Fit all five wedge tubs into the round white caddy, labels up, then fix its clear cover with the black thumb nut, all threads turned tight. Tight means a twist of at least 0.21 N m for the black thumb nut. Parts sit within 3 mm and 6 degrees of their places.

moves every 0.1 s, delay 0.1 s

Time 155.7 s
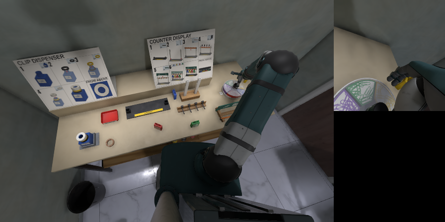C562 R627683409500600500552500586086t504493622i524595625m507594626e581572326 E502562

R510499517t509505502
R518499511501502500500t505508502
R521500500501503500500t498510502
R519500491500503500500t493510501
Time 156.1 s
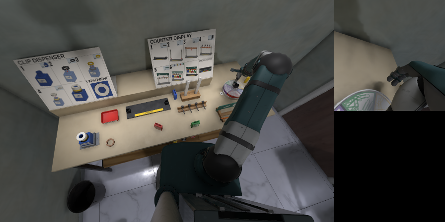C562 R629683415500600500552500586088t524491623i524595625m507594626e582577328 E502562

R511501483500502499500t485508501
R502502479t482503501
R489503481t481493499
R479503490499497500500t488486498
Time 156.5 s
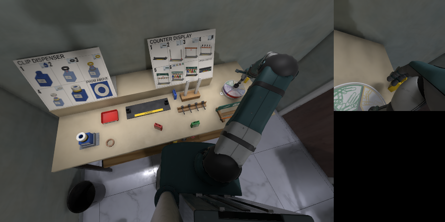C562 R635683409500600500556500583066t520513625i524595625m507594626e584575326 E502562

R476501501500496500500t494486498
R479501510500496500500t501488499
R488500517500497500500t507494501
R494499521500498500500t510499502
